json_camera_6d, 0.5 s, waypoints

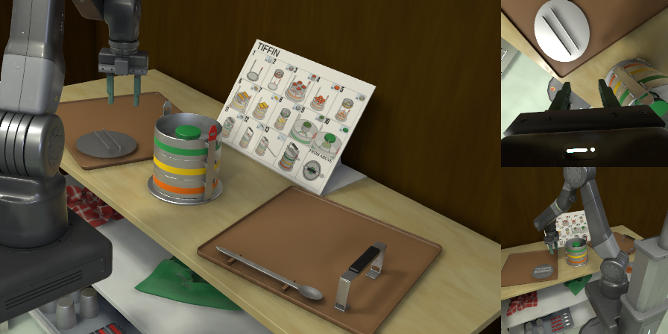R -307 -164 1601, -9 89 45, 100 6 8, 49. Base. Camera 1552, 10 -88 -46
{"arm": {"position": [-0.307, -0.164, 1.601], "rotation": [-0.038, -0.459, 0.888, 0.995, 0.064, 0.076], "gripper": 0.049}, "base": [0.000, 0.000, 0.000]}

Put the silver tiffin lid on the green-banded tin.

{"arm": {"position": [-0.375, -0.137, 1.713], "rotation": [-0.513, -0.436, 0.739, 0.852, -0.160, 0.498], "gripper": 0.049}, "base": [0.000, 0.000, 0.000]}
